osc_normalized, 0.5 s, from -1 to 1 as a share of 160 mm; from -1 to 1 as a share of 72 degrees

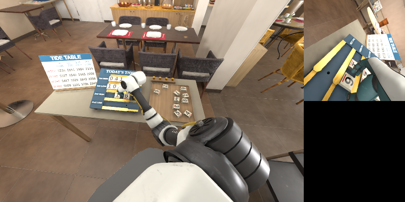R 560 -245 119, 24 -23 -94, 69 72 0, 51, tips 15 14 124, 24 79 125, 7 80 125, -10 40 59, -22 41 53. Base. Head -40 50. Camera 65 -52 674, 47 -41 -78, -64 -77 2

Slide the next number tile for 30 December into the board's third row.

[-0.427, -0.439, 0.075, 0.039, 0.051, 0.182, -0.05, 0.000, 0.000, 0.000, 0.000, 0.000, 0.000, 0.000, 0.000, 0.000, 0.001, -0.001, 0.009, 0.003, -0.008, 0.030, 0.000, 0.000, 0.000, 0.000, 0.000]
